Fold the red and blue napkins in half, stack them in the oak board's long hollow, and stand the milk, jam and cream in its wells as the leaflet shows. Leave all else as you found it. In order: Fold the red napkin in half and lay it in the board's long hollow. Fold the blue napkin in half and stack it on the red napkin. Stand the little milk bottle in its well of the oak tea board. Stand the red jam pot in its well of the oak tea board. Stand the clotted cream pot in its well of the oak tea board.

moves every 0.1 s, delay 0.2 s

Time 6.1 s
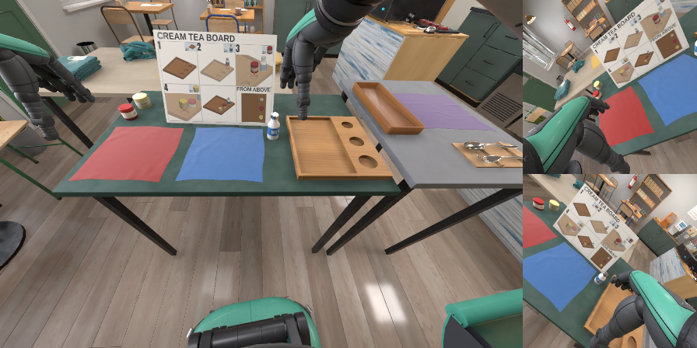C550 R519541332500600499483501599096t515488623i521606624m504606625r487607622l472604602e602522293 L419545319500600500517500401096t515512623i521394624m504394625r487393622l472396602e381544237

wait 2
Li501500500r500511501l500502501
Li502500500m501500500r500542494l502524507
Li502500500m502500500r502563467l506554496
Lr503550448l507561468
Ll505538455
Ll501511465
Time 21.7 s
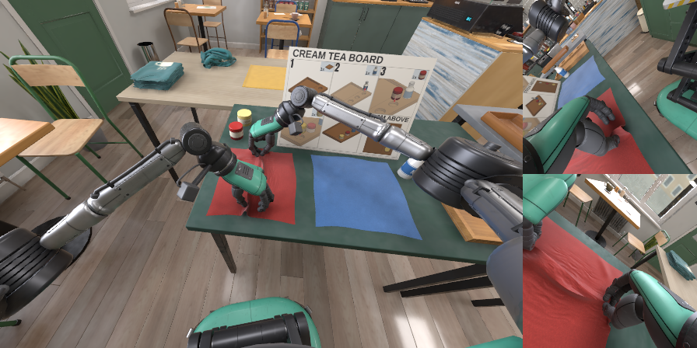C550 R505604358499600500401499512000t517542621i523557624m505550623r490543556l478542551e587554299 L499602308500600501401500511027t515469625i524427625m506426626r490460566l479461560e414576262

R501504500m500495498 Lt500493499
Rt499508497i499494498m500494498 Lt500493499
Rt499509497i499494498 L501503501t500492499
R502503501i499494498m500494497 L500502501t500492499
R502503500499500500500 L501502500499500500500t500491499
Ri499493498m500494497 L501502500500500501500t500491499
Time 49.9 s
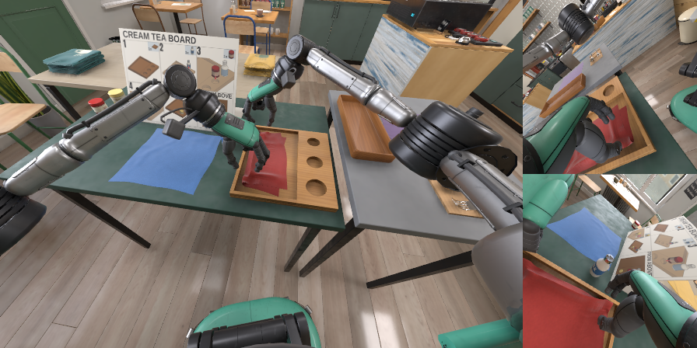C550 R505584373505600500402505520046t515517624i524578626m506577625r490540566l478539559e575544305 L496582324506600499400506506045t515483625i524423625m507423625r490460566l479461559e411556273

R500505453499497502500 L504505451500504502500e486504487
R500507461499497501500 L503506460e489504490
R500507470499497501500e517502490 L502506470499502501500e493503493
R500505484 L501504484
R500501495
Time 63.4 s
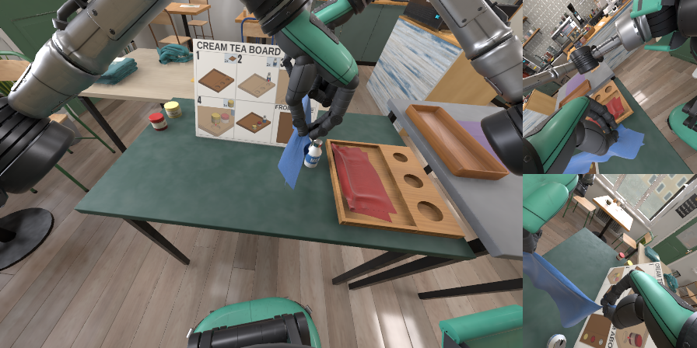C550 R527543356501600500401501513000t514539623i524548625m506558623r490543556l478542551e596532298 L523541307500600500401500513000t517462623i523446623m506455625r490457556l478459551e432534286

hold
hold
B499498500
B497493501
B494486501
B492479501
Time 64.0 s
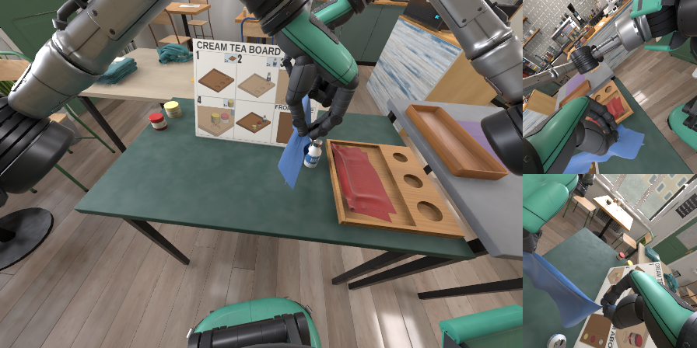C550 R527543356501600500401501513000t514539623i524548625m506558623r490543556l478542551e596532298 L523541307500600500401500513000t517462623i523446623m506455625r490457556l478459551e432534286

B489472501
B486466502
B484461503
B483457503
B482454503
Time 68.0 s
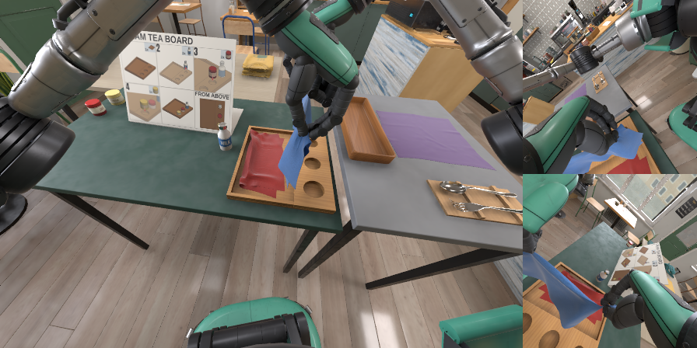C550 R527543356501600500401501513000t514539623i524548625m506558623r490543556l478542551e596532298 L523541307500600500401500513000t517462623i523446623m506455625r490457556l478459551e432534286

hold
hold
R507507505500501500500 L507508505500499499500
R514516511500502499500 L514517511500498499500
R521525516500503498500 L521526516500497499500
R524529519500503498500 L524530518500497498500
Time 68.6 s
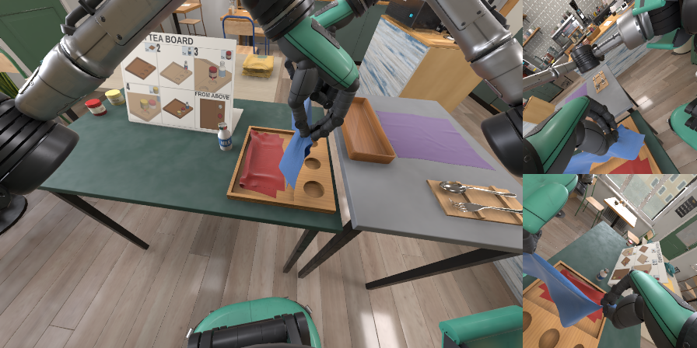C550 R529545358501600500401501514000t514539623i524548625m506558623r490543556l478542551e596532298 L525543309500600500401500512000t517462623i523446623m506455625r490457556l478459551e432534287

R525531520500503498500 L525533519499497497500
R524532520500503498500 L524534519500496497500
R518532518500503498500 L518535517500496498500
R509531514500502498500 L509534514500498498500
R497529511501501498500 L497531510500499497500e493516497
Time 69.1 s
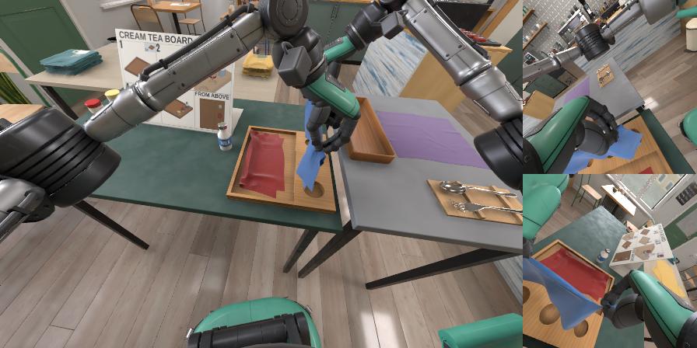C550 R542561368505600499402505519000t514539623i524548625m506558623r490543556l478542551e598537297 L537560319504600499400504506000t517462623i523446623m506455625r490457556l478459551e441542288

R487525508501501498500e492505505 L487528507
R477520506500500497500e487503506 L477522505500499497500
R471514505500500497500e482502509 L471517505500500497500
R466511504e479502511 L466513504500500497500
R464508504500500498500 L464509504500500498500
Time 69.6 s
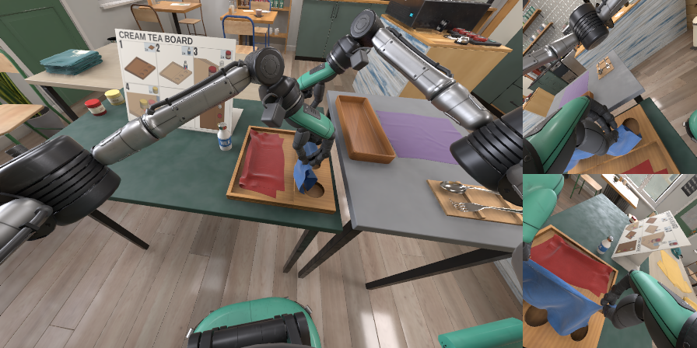C550 R536575373509600499403509521000t514539623i524548625m506558623r490543556l478542551e593541299 L532575324509600499400509504000t518462623i523446623m506455625r490457556l478459551e437550285

R463506504500500498500 L463507504499500498500
R462506504501500498500 L463508504499500498500
R464509504501500498500 L464510504
R467512504500500498500 L466512503500500498500
R471516503500500498500 L471515503499500498500
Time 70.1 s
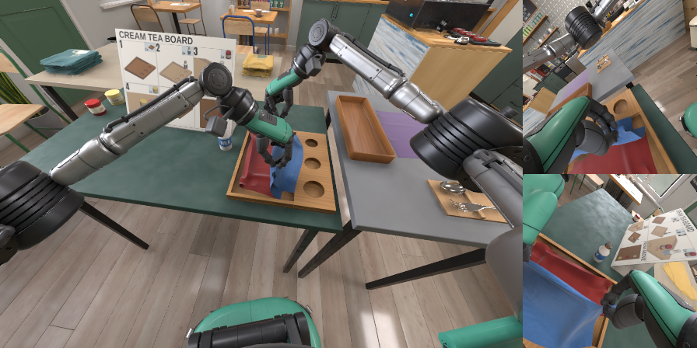C550 R517580375513599499403513521000t514539623i524548625m506558623r490543556l478542551e580541304 L512580326513599499401513504000t518462623i523446623m506455625r490457556l478459551e422556279

R475520502500500497500 L475518502499500498500
R480523502 L480519502
R484523502500500499500 L483519501500500499500
R489520501 L488516501
R492515501 L492512500
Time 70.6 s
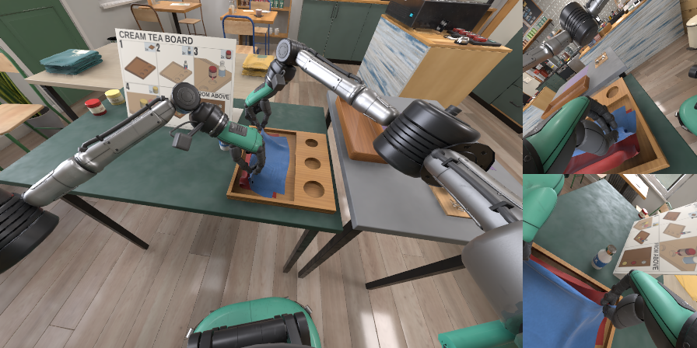C550 R503590376517599498404517521000t514539623i524548625m506558623r490543556l478542551e566543307 L499589327516599498401516504000t518462623i523446623m506455625r490457556l478459551e413562272

R496508501 L496507500
hold
L500500499
hold
hold
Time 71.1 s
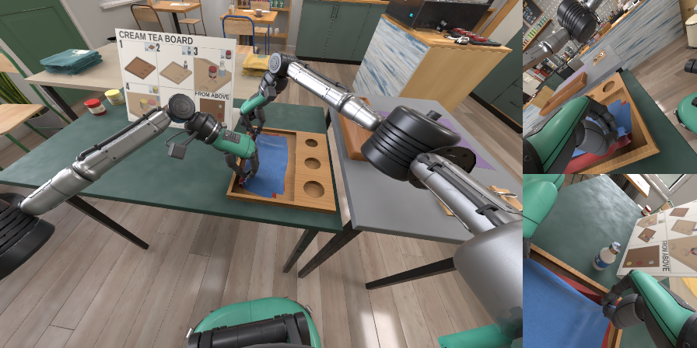C550 R500596376517599498404517521000t514539623i524548625m506558623r490543556l478542551e562546306 L496594327517599498402517504000t518462623i523446623m506455625r490457556l478459551e411564269

hold
Rt502509497i498493497m500501500r500500501 Lt499492497i500499500m499504497r500500501
Rt502500499i501506501m500505501r500498503l501498502 L499500500500500499500t498500500i500494502m500493500r500502503l500501501
R499499500t501489501i500515501m500510502r500499505l500499504 Lt498510501i501487502m500480501r500501505l501502506
R498499500t501485502i501519501m500510502r500499505l500498505 L498499500t497515502i501486502m500482501r500502505l501502507e498496500
R497499499i500516500r500499504 L498499500m500483501r500501504
R497499499i499508499r500500502l500500502 L497499500r500500502l500500504
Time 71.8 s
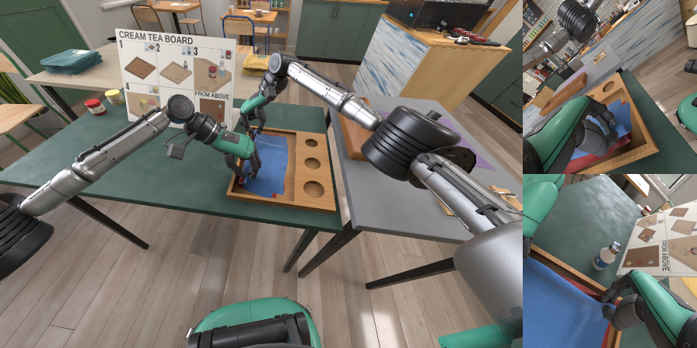C550 R500596376517599498404517521012t515534623i524558626m506565624r490541560l478540554e562546306 L495594327518598498402518504011t516466623i523437625m506442625r490458560l479460555e411564269

R495498500r500500502l500500502 L495497500i500499500m500496500r500500502l500500502
R493494501r500500502 L492494501r500500502
R491489501r500500502l501500502 L491490502500500501500r500500502
R491485501500500502500r500500502 L491485501500500502500r500500502
R495479500501500504500 L496479500501500504500
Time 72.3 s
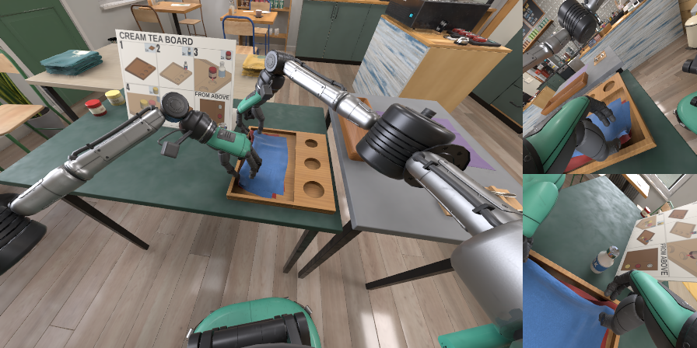C550 R497594377517599498404517521030t515524624i523569625m506569625r490541564l478539558e559545307 L492592327517598498402517504030t515476624i524431625m506431625r490459564l479461560e409563268

R501475499501500506500r500499501l500500501e514493501 L501476500501500506500
R506474499501500507500e518493500 L506475500501500507500
R507479499501500507500 L507478499501500507500
R505487499 L504486499
hold
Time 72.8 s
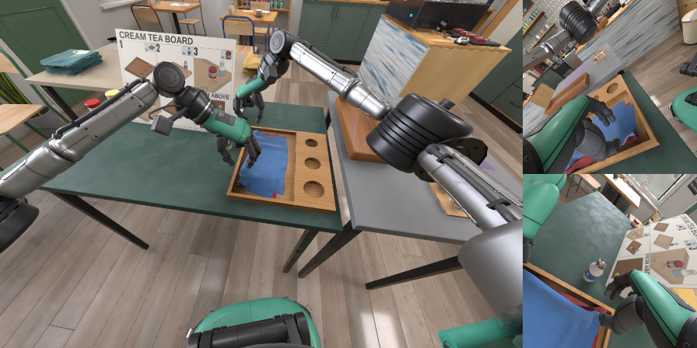C550 R496583377508600499403508521030t515524624i523569625m506569625r490540566l479539560e562541307 L492581328508600499400508504030t515476624i524431625m506431625r490459566l479461560e410557272

hold
L500500500
hold
hold
R499493494500503501500t500494500i500506500m500506500 L493497499500497501500
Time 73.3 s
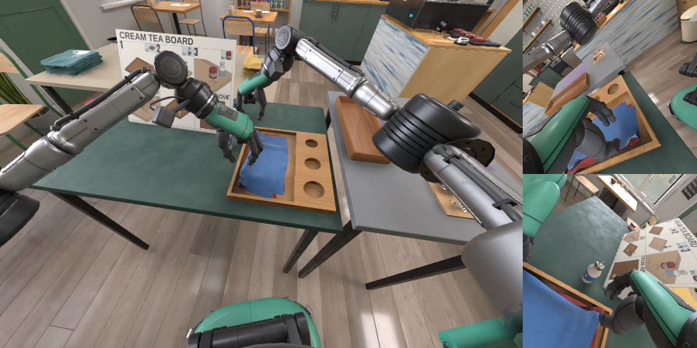C550 R497581377506600500402506521030t515524624i523569625m506569625r490540566l479539560e565541307 L492579328506600500400506504030t515476624i524431625m506431625r490459566l479461560e411554273

R498488488500506501500t500489500i500511500m500512500 L484495498499494501500
R497485486500508501500t500484500i500516500m500516500 L473492498500490501500
R494486486500509501500 L465491497500488501500
R490487488500510501500 L457490497500487501500e470492477
R488490491500510500500 L452490497499487501500e470490474
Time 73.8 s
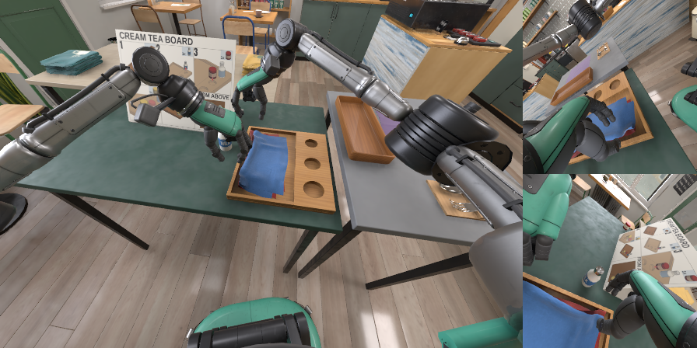C550 R496576372504600499405504530056t515511625i523583625m506583625r490540566l479539560e570541306 L484577327505600500400505493030t515476624i524431625m506431625r490459566l479461560e406554270

R486493493500509500500 L450489498499488501500
R485494495501509501500 L450490497500489501500
R484497496501508501500 L450491497500489501500
R484498497500508501500 L450491496499490501500
R484499498500508501500 L450492497499490501500
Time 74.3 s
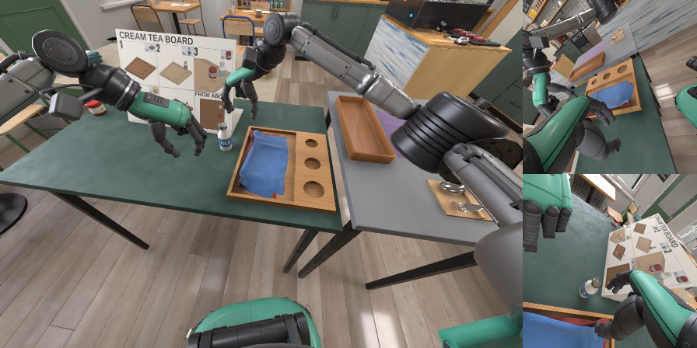C550 R489572368503600499411503546064t515507624i523586625m506586625r490540566l479539560e572540306 L458571325503600501405503470030t515476624i524431625m506431625r490459566l479461560e391550255

R484499499501508501500 L450492497500489501500
R483500499501509501500e492495502 L449492497500489502500e486487473
R484501499500510501500 L450493497499489502500
R485502500500510501500 L452494497499488501500
R485503500501509501500 L456496497499488501500
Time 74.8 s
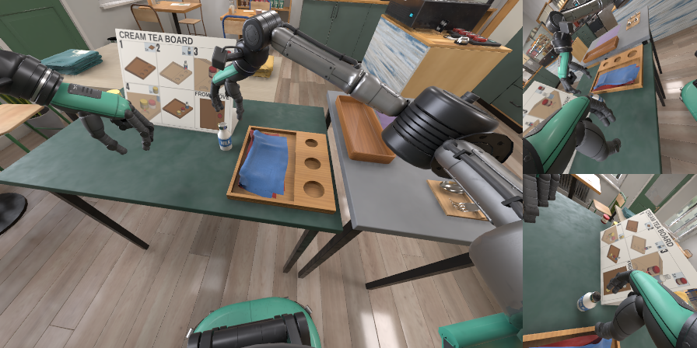C550 R480571367501600500420501560064t515507624i523586625m506586625r490540566l479539560e568539307 L431567323501600501412501452030t515476624i524431625m506431625r490459566l479461560e382544240

R488503500501507501500 L464497497500490501500
R491503500500506501500 L473498498500492501500
R496502501 L485498499
L495499500500499501500
R500500500
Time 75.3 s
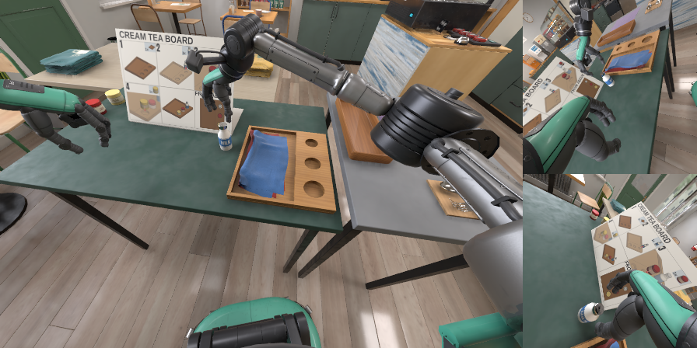C550 R474573367499600500429500570064t515507624i523586625m506586625r490540566l479539560e563538308 L411565321500600500423500437030t515476624i524431625m506431625r490459566l479461560e379540230

L501500500
hold
hold
R501505500
R502512500500500499500
R503520500
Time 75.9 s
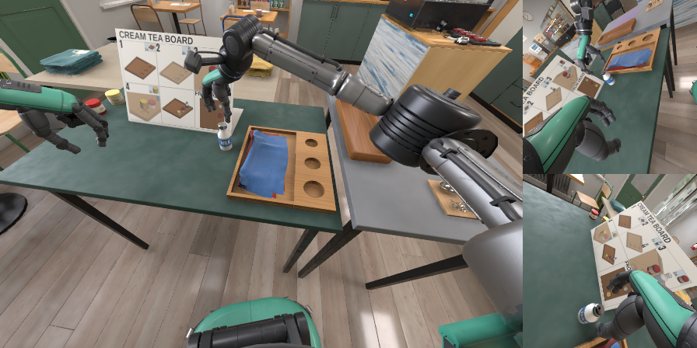C550 R473573367499600500429500570064t515507624i523586625m506586625r490540566l479539560e562538307 L411565321500600500423500437030t515476624i524431625m506431625r490459566l479461560e379540229

R502525500
R501529501
R500530501t500504500i500497500m500497500
R500527500t500506500i500495500m500495500
R500522500i500495500m500495500e501506499
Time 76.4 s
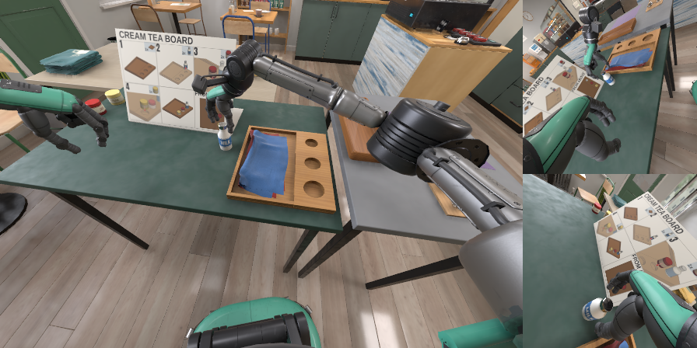C550 R474584368500600500429500570064t515507624i523586625m506586625r490540566l479539560e563543307 L411565321500600500423500437030t515476624i524431625m506431625r490459566l479461560e379540229

R500514500t500504500i500495500m500495500e501503499
R500507500t500504500i500495500m500495500
R500503500t500504500i500495500m500495500
R500502500t500504500i500495500m500495500
R500501500t500504500i500495500m500495500
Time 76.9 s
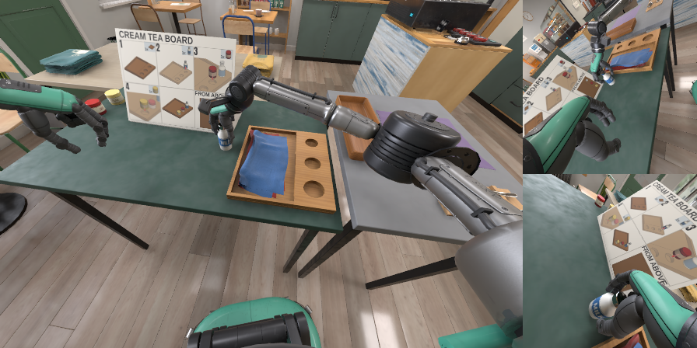C550 R474595368500600500429500570050t515514625i523579625m506579625r490540566l479539560e563547306 L411565321500600500423500437030t515476624i524431625m506431625r490459566l479461560e379540229

Rt500504500i500495500m500495500
R501500499t500504500i500496500m500495500
Rt500501500i500496500m500495500
Rt500503500i500499500m500499500
R500500500t500511498i500497499m500497498r500500498l500500498
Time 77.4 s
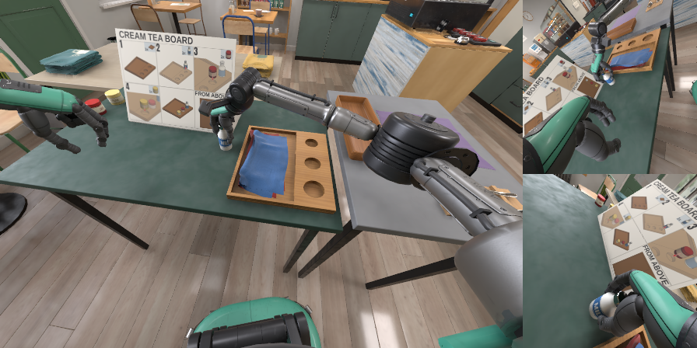C550 R474595368500600500429500570038t515519625i523572625m506572625r490540566l479539560e563548306 L411565321500600500423500437030t515476624i524431625m506431625r490459566l479461560e379540229

Rt501518496i499494498m500494497r500500497
Rt501518496i499493499m500493498r500500497l501500497
Rt501517496i499491499m500491498r500500497
Rr500500497l501501498
R501498500i499491498r500500497l501500498
R505489499r500500497l500500498
